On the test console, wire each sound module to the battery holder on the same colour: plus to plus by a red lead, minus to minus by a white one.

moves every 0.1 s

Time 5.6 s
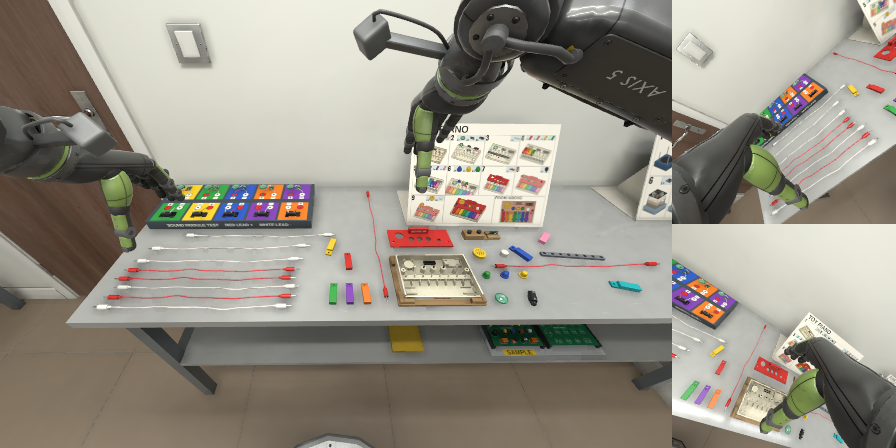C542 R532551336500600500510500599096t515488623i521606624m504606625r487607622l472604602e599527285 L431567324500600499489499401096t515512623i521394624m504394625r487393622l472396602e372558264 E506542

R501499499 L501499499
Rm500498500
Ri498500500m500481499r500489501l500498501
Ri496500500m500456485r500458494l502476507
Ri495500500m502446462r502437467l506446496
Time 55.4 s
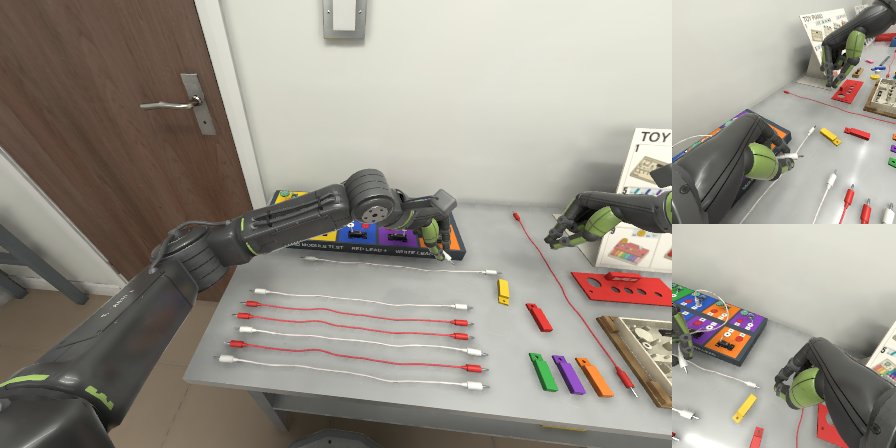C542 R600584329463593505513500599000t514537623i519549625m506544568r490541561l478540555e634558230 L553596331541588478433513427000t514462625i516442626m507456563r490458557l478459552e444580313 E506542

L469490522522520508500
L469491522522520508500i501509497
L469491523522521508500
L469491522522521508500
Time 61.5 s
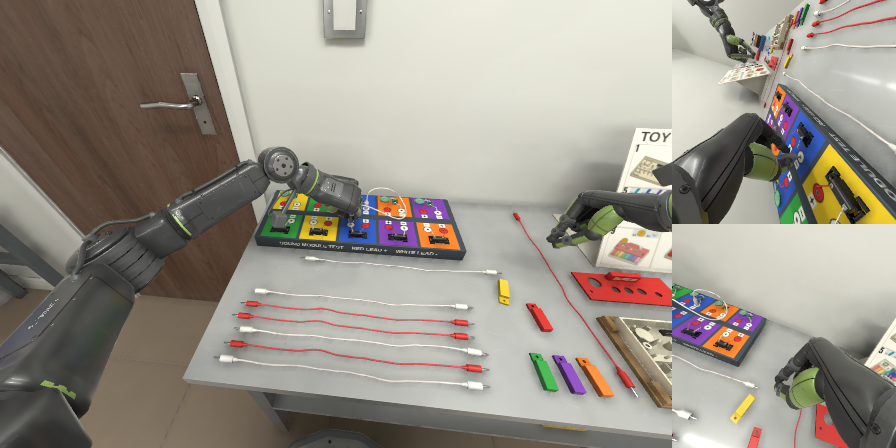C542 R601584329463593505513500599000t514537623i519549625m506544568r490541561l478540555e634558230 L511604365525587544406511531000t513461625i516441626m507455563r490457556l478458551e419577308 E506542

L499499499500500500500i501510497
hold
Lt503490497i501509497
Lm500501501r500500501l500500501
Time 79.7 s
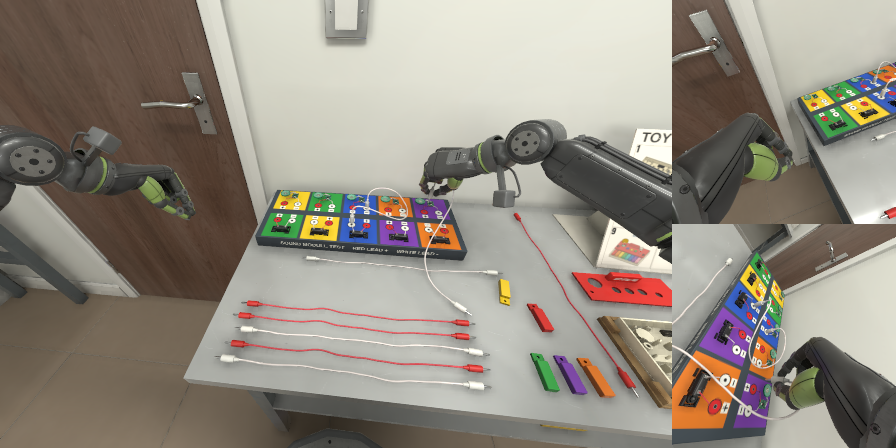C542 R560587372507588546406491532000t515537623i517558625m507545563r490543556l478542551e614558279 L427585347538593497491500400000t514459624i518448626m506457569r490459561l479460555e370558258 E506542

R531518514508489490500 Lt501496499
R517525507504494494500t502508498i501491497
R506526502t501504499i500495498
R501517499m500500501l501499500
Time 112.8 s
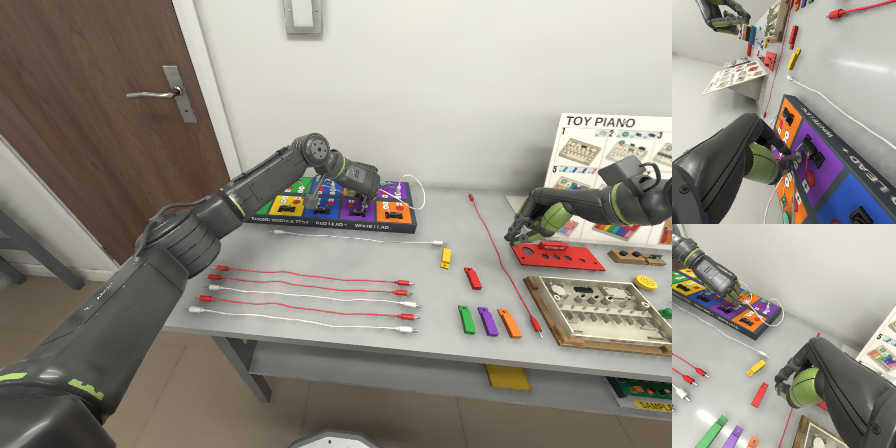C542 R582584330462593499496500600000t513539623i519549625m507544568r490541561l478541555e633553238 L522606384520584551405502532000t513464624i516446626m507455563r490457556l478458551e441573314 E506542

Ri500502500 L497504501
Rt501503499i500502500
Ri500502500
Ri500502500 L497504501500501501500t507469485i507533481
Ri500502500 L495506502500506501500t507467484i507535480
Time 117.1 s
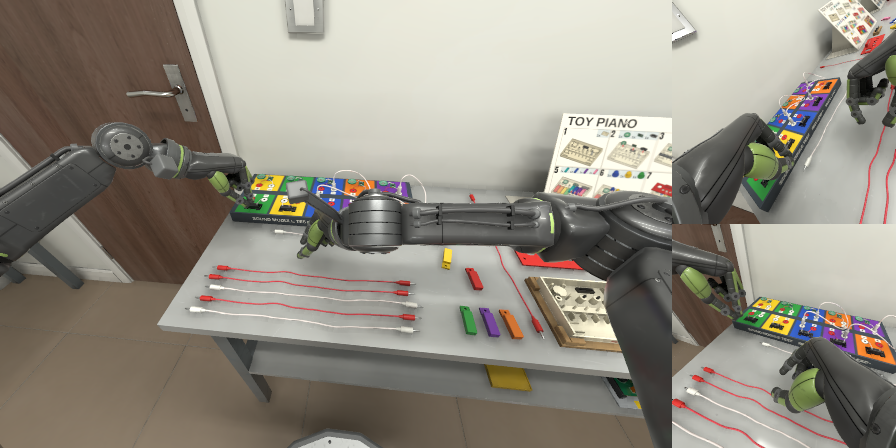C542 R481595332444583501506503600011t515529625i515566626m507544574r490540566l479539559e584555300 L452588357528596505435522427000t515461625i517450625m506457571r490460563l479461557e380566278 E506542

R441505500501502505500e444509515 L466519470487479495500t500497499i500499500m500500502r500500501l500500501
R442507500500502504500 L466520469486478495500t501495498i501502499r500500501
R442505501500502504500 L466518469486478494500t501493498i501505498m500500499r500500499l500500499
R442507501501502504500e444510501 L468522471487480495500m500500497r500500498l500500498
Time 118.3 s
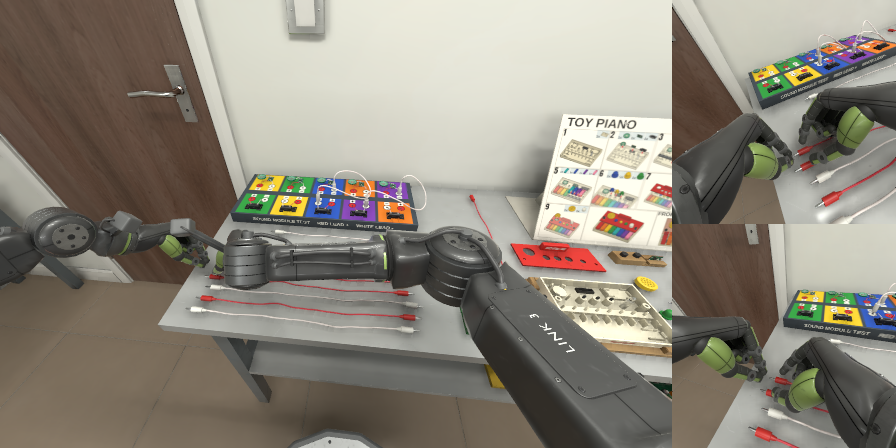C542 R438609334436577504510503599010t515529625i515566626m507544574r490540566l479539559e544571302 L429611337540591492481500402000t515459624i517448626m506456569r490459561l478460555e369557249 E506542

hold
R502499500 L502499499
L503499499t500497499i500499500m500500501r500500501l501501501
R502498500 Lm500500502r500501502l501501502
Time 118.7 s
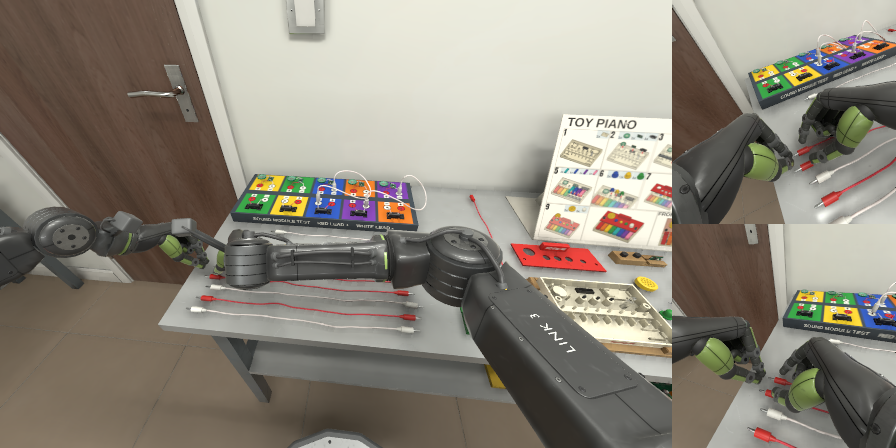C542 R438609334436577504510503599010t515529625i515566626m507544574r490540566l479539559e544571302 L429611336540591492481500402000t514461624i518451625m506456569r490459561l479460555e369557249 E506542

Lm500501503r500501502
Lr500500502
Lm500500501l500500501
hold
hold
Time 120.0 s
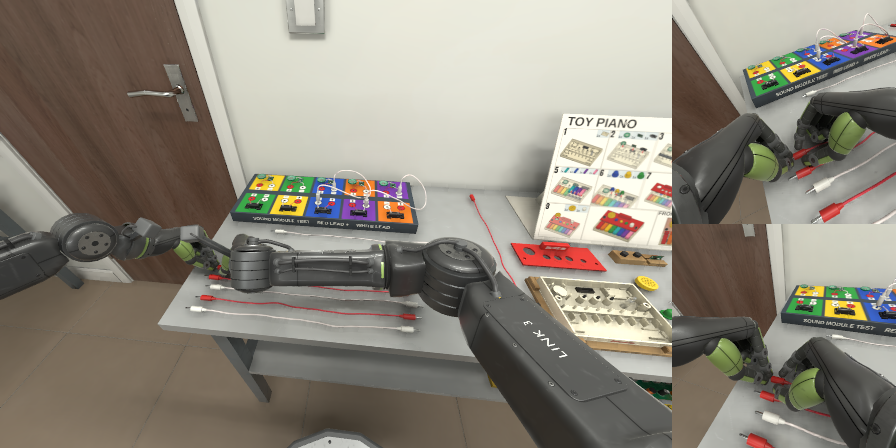C542 R438615336436577505511503599002t516534623i516560625m506544572r490541564l478540558e543576301 L432616339540591492481500402000t514462624i518451625m506456572r490459564l479461558e370560254 E506542

Rm500500497r500500497l501501498 Lt501496499r500500499
Rm500500497r500500497l500501498 Lt501495499i500499500
Rt500503500i501497500r500501498
Rt500507498i501493498m500500497r500501498l500500498
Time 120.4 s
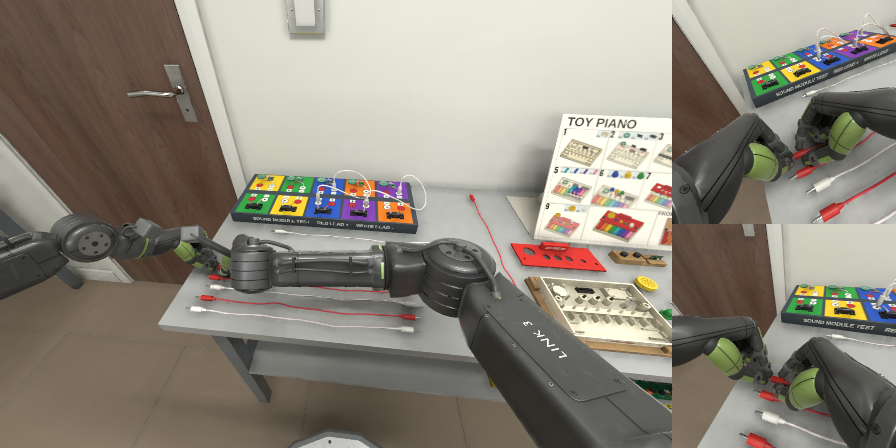C542 R438615336436577505511503599001t516535623i516558625m506544569r490541561l478540555e543576301 L432616339540591492481500402000t514461624i518452625m506456572r490459563l479461558e370560254 E506542

Rt500509497i501491497m500500497r500501497l500501498 Lt501493498i500504498
R500500500i501491497m500500497l500501498 Lm500500498r500500499l500500499
Rt500509497m500500497r500501497l500501498 Li500504499l500500498
Rl500501498 Lt502492499m500500498r500500498
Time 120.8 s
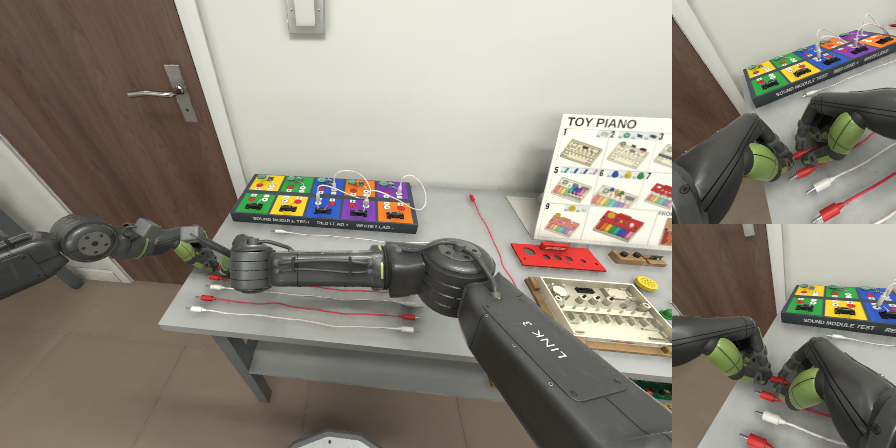C542 R438615336436577505511503599000t516536623i516557624m507544565r490542558l478542552e543576301 L432616339540591492481500402000t513461625i517451625m506456570r490459562l479461556e370560253 E506542

Rm500501498 Lm500500498l500499498
Rm500501498r499501499 Lt502492498
L501500500
Li501505498
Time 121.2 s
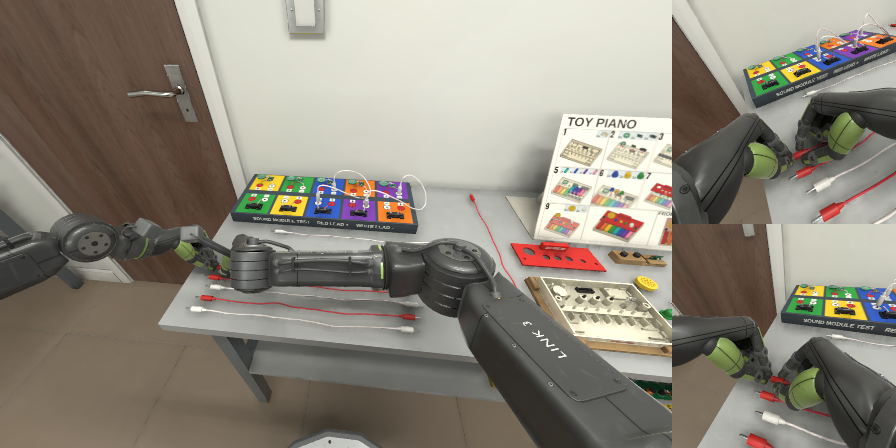C542 R438615336436577505511503599000t516536623i516557624m507545563r490543557l478542551e543576301 L432616339540591492481500402000t513459625i517452625m506456568r490459561l478460555e370560254 E506542

hold
Rt500511497i502490497r500500499 L500497500t502492498i501506498
R501499499i502489496 L493485500t502490497i501508497m500500499r500499499
R501495499t500512496i502488496 L484472502
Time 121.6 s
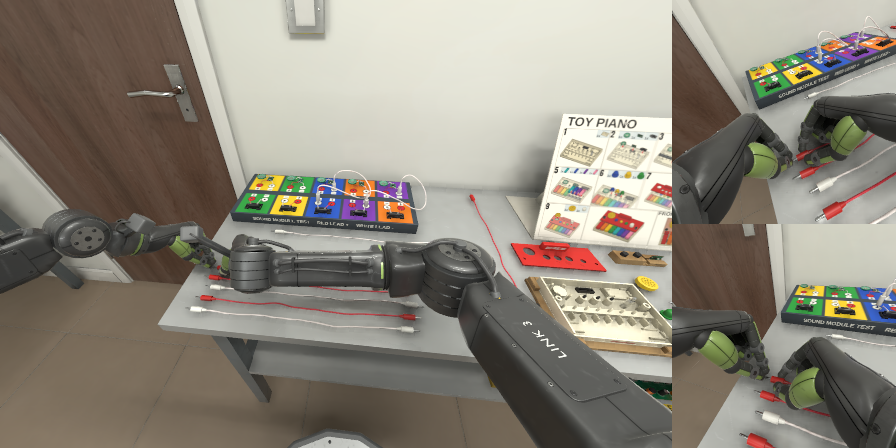C542 R438615336436577505511503599000t516537623i516557624m507545563r490543556l478542551e543576301 L430613339540591492481500402000t512460625i518451625m506456568r490459560l478460555e370559253 E506542

R501481500i502487495 L473463505500497500500t503494498i500503499m500500501r499500500
R502465500t501507498i501492498l500500499 L466461508500494501500t503492498i500504499m500500502r500501502l501501501
R508459500502497498500t501503499i500496499e506475506 L461459512501492501500t503491498i500506498
R517461502504493495500m500500501l501499500e515471507 L459459513501491502500i501506498r500500501
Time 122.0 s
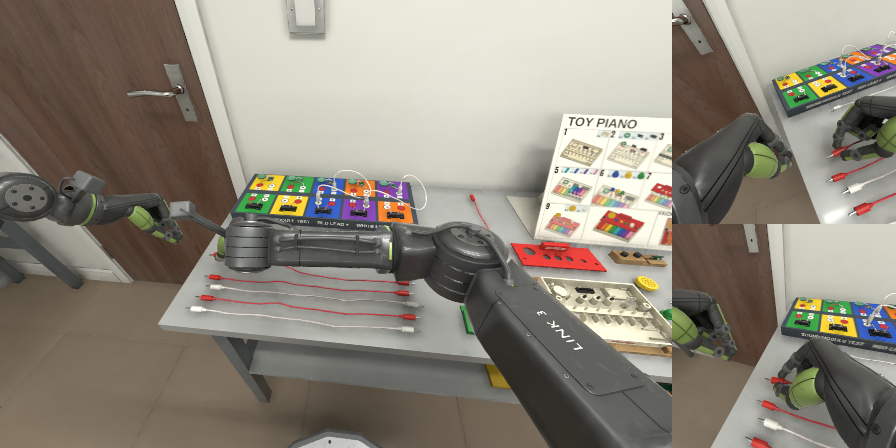C542 R441601336438578504508501600000t515536623i516558625m507545563r490543556l478542551e545569303 L415596344539592496491500400000t512460625i517450625m506456569r490459562l479461556e369556249 E506542

R534470505509486490500t501505499i501494498r500500501l501499501e532471507 L457459514500490502500t503496499i500501500m500500501r500500501l500500501
R549480508513481486500e549475504 L460462513500490502500t503497499i500499500m500500503r500500502l500500502
R557486509514478484500i501495498e555475500 L476476508500494501500m500500503r500500503l500500502
R558488508514477483500t502507498i501493498e554473495 L493490503t502498499l500500502e500498502
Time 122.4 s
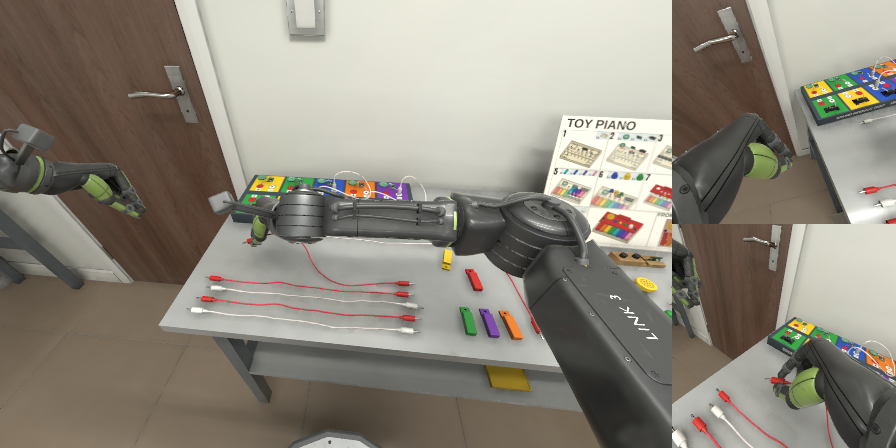C542 R461594340454588505479484596000t515536624i516557625m507545563r490542557l478541552e564559304 L401585349538593501502500400000t513461625i517450625m506456572r490459564l479461558e369555250 E506542

R558491507515477483500t502509497i501492497r500501499e552474491 L501499499i500498500m500500502e500504501
R557489507515477483500t502507498i501493498m500500499 Lr500500501
R557489507515477483500t501508497i501492497 Ll500500501
R557489507515477483500t501509497i501490497l500501499
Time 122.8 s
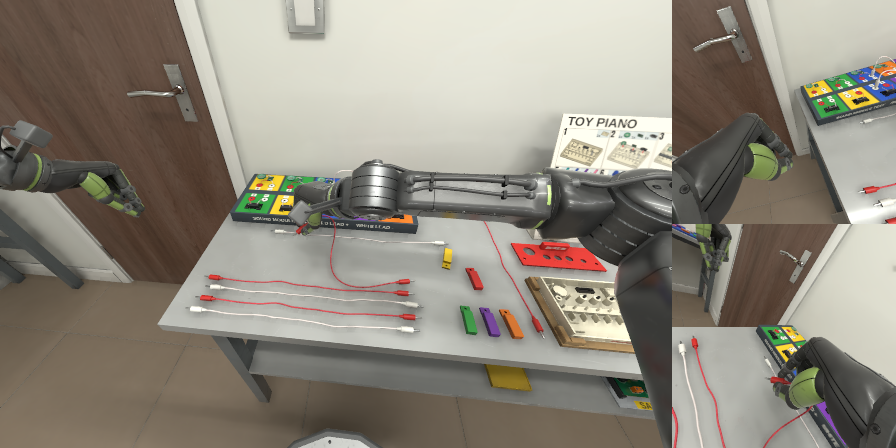C542 R486590343474595514443473578000t516537623i516557625m507545563r490543556l478541551e585547299 L401584349538593501502500400000t512461625i517451625m506456574r490459565l478461559e369556251 E506542

R558490507515476482500t501508498i501492497
R558490507515476482500t501509497i502490496e538477474
R558490506515477483500t501511496i502489495e535482473
R558491506515477483500t501513495i502488495 L500499499
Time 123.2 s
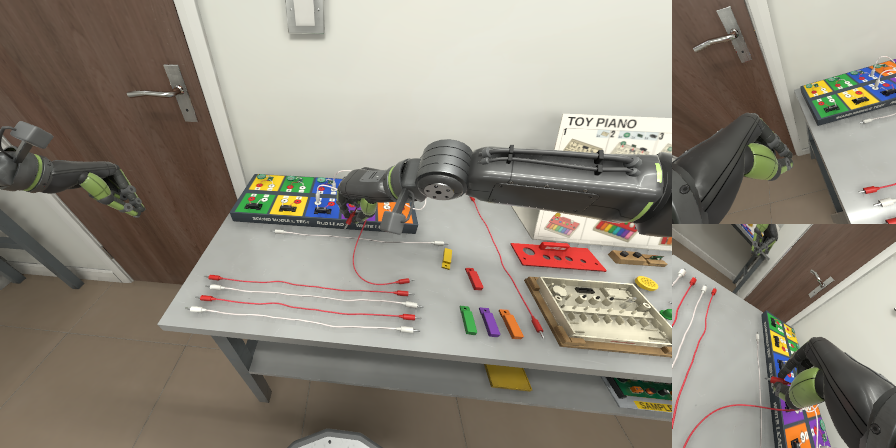C542 R511586347490595530415476548000t516537623i516557624m507545563r490543556l478542551e602539288 L401584349538593501502500400000t512461625i517451625m506456574r490459566l478461559e369556251 E506542

R559492506515477482500
R559492506515477482500
R559492506515476483500
R554493505514478484500
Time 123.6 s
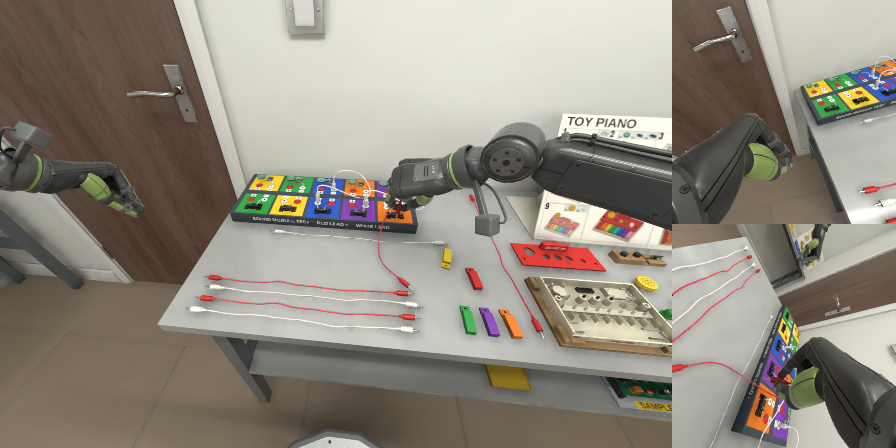C542 R536583351499587550401492513000t516537623i516557624m507545563r490543556l478542551e615542277 L400584349538593501502500400000t512461625i517451625m506456574r490459566l478461559e369556251 E506542

R535495503509486489500
Lt502497499
R501499500
Rt501508498i501492498
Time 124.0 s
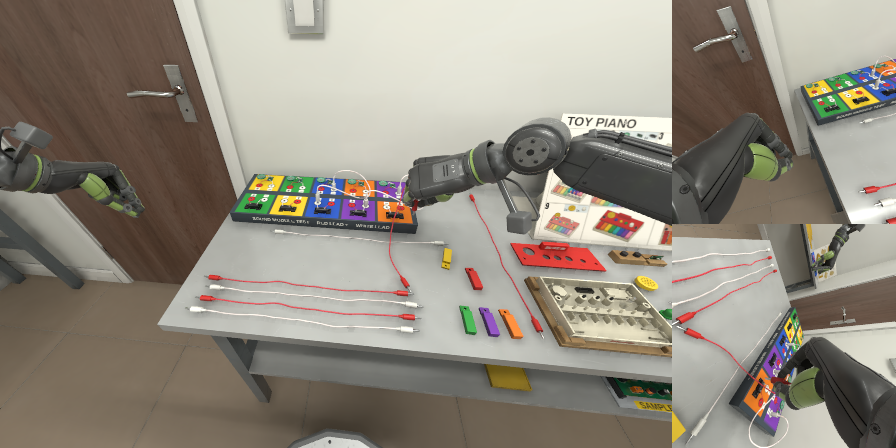C542 R542582352501584554400498504000t516537623i516557624m507545563r490543556l478542551e618544273 L400584349538593501502500400000t513462625i517451625m506456574r490459566l478461559e369556251 E506542

Rt501504499i500496499 Lt502496499
Rm500500501r500500501l501499501 Li500498500 B501501500
B508508500
Ri501494498r500499501 B518518500
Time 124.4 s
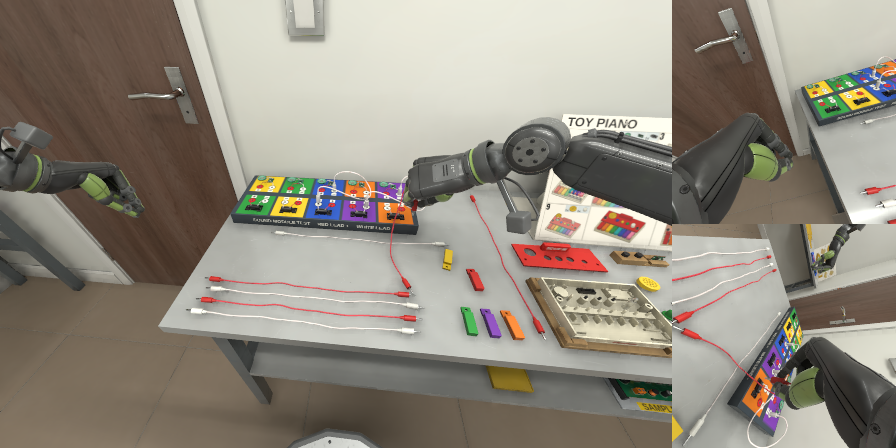C542 R542581353501584555400498504000t516537624i516558625m507545563r490543557l478541551e618544274 L400583350537593501502500400000t513462625i518451625m506456574r490459566l478461559e368556251 E506542

B526525500
B526525500
B518517500
hold
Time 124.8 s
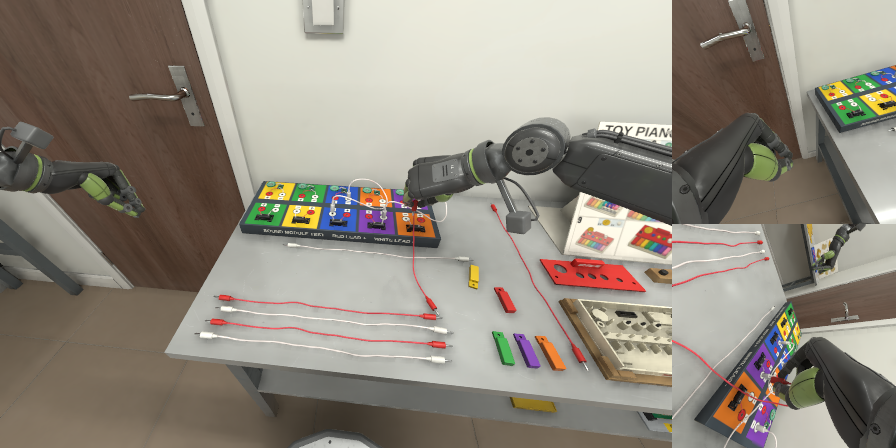C542 R543582351502584554400499504000t516536624i516557625m507545563r490542557l479541552e620544271 L401586348538592500502499400000t513462625i518451625m506456574r490459566l478461559e371555248 E506542

hold
hold
hold
Lt502497499
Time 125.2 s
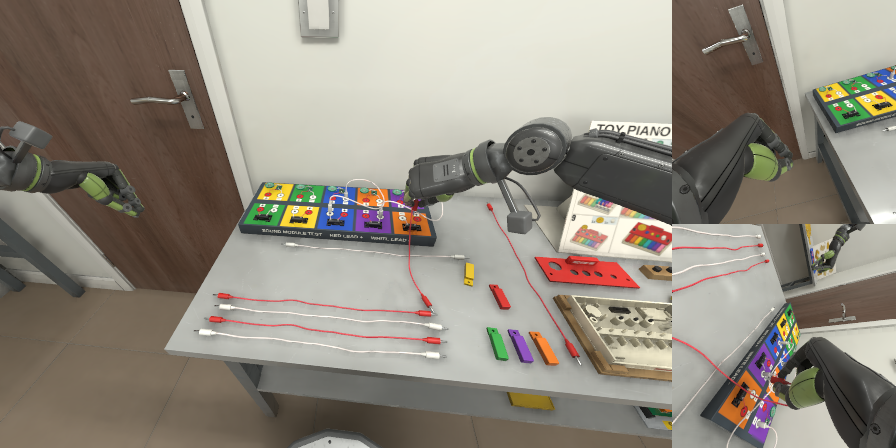C542 R542582352501584555400498504000t516536624i516557625m507545563r490542557l479541552e618544274 L400584349537593501502500400000t513462625i518451625m506456574r490459566l478461559e368556251 E506542

hold
hold
Lt502496499i500498500l501500499
Lm500500499r500500499
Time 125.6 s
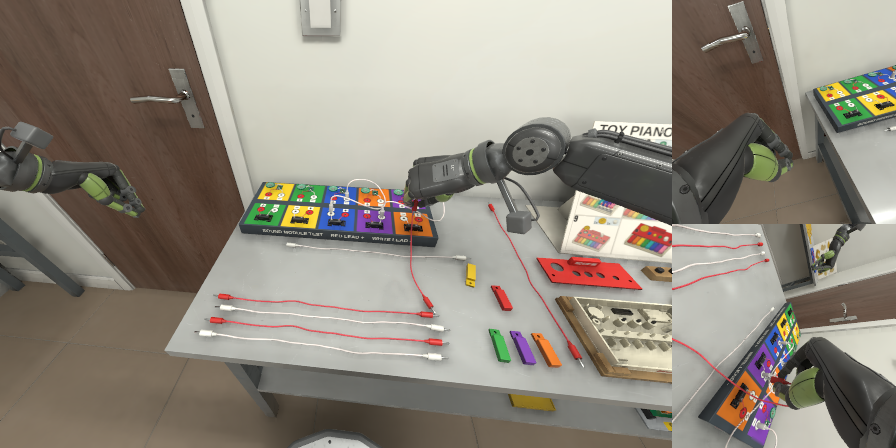C542 R542582352501584554400499504000t516536624i516557625m507545563r490542557l479541552e618544273 L400584349538593501502500400000t513462625i518451625m506456574r490459566l479461559e369556251 E506542

hold
hold
R503501521 L520499498500504500500
R506503543 L541499496500508500500
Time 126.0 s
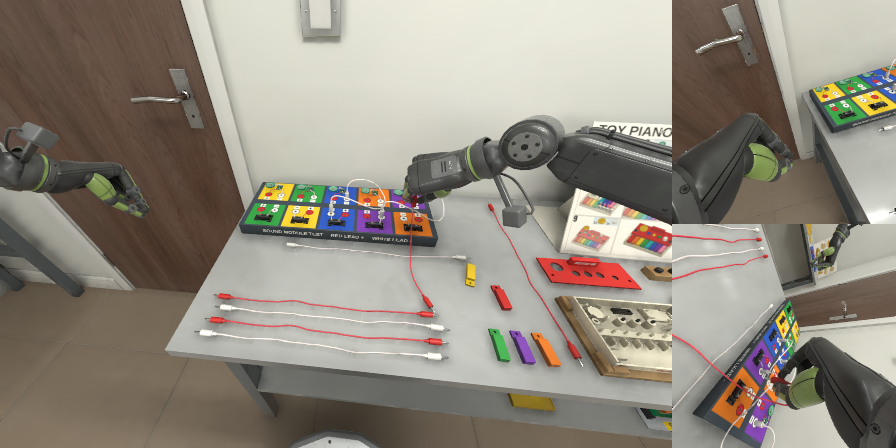C542 R543582358501584554400499504000t516536624i516557625m507545563r490542557l479541552e617545276 L406584349538593499498500400000t513462625i518451625m506456573r490459565l479461559e369556252 E506542

R508505554 L550500496500510501500
R508506553t501507498i501493498e470508530 L549500497500510500500
R507507551t501508497i501491497r500501499e466508530 L548499496500510500500
R506508546t501510497i502490496e466511526 L548498495500510500500
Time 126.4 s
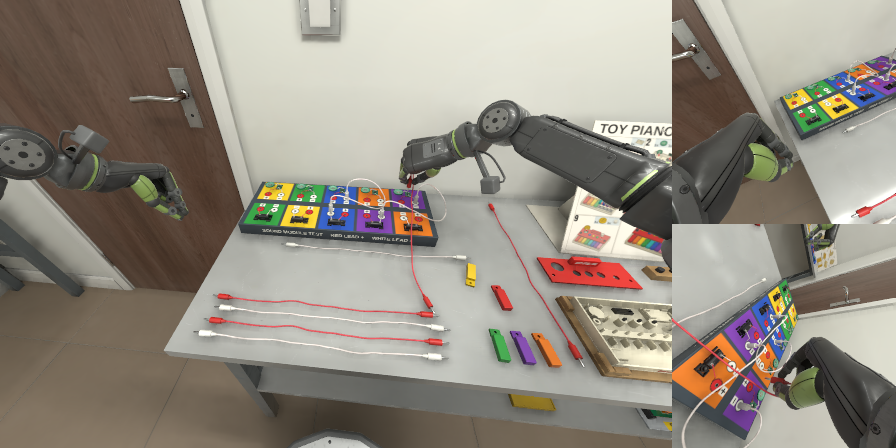C542 R545585381501584554400498504000t516537623i516557625m507545563r490543557l479541552e604548288 L426584347537593494483500401000t513462625i518451625m506456573r490459565l479461559e371559258 E506542

R505515533t501511497i502488496e473513519 L548498495500510500500
R504522519t501512496i502487495m500500499e484514510 L548499495500510500500i500497501
R503526507t501513495i502487495l500501499e493516506 L549499495500511500500
R501523501t501508497i501491497e499514501 L546498496500510500500
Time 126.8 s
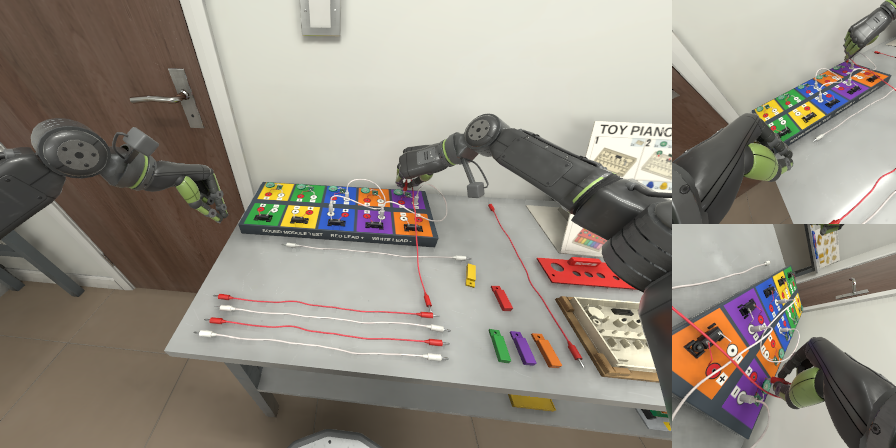C542 R546595388501584554400498504000t516537623i516557625m507545563r490543556l478542551e596555294 L447584345535593488468500405000t513461624i518449626m506456573r490459565l479461559e375563269 E506542

R501514499t501504499i501495499e501507500 L529499497500506500500t502495498i501501499m500500499r500500499l500500499
Rm500500501l500499501 L510499498m500500497r500500498l500500498
R500498499 Li500501499r500500497l500500498
Rt501506499i501494498r500499501 Lt501496499i499499500r500500498
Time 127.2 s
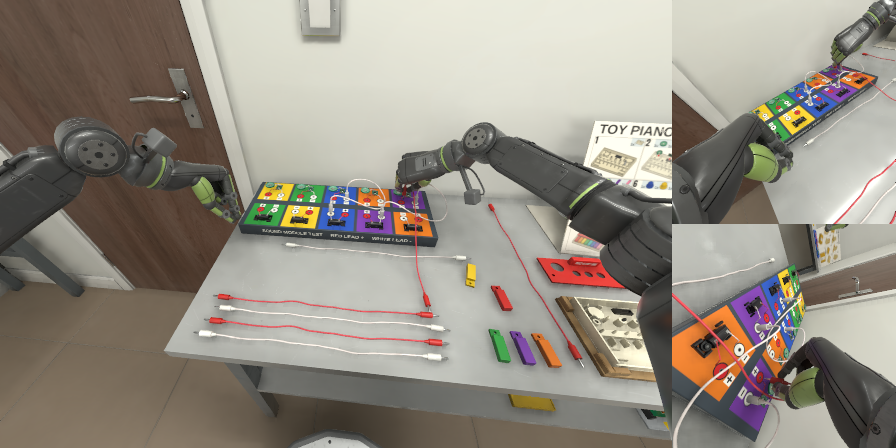C542 R546597388501584555400498505000t516536624i516557625m507545563r490543556l478541552e596556294 L451584344535593487465500406000t513461624i518451625m506456570r490460562l479461557e377564273 E506542

Li500499500
Li500498500
Lt501496499i500498500
Li500498500m500500501r500500501
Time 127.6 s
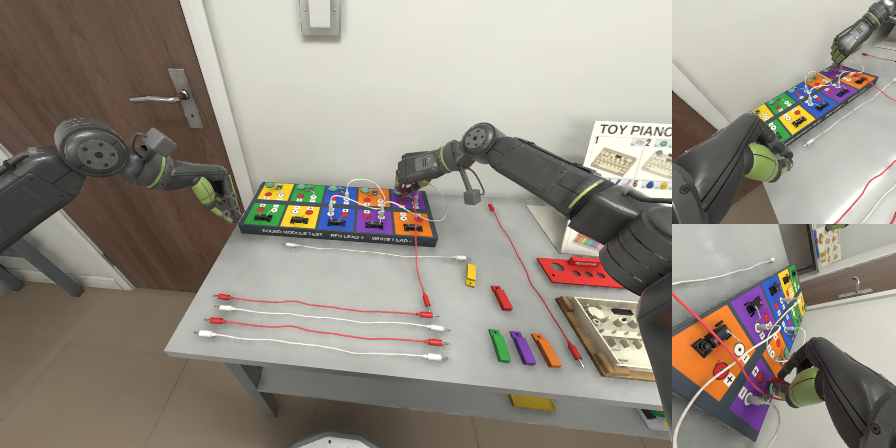C542 R546598388501584554400498505000t516536624i516557625m507545563r490542557l478541552e596556294 L451584344535593487465500406000t513461624i518451625m506456570r490460562l479461556e377564273 E506542

hold
Ll500500501
hold
Li500497500
Lt501497499
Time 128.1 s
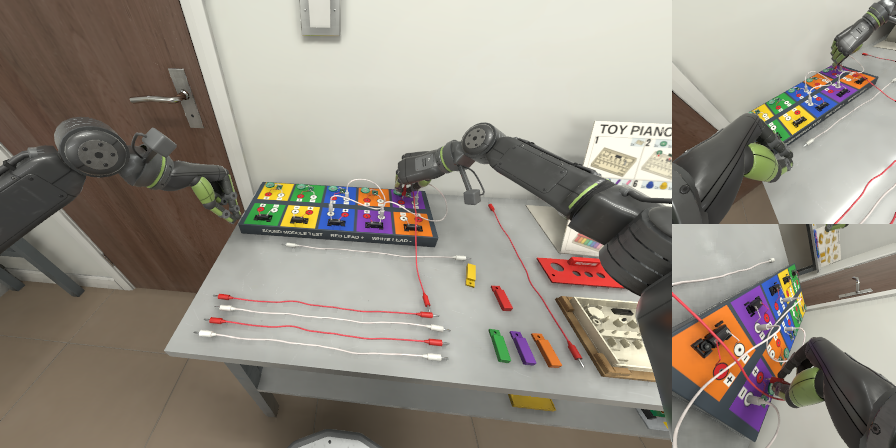C542 R546598388501584554400498505000t516536624i516557625m507545563r490542557l478541552e596556294 L451584344535593487465500406000t513461624i519451625m506456571r491460563l479461557e377564273 E506542

hold
Li500498500
Lt501496499i500498500
Rt500507498i501493498m500500501 Li500498500
Li500498500l500500499
Li500498500
Lt501497499
hold
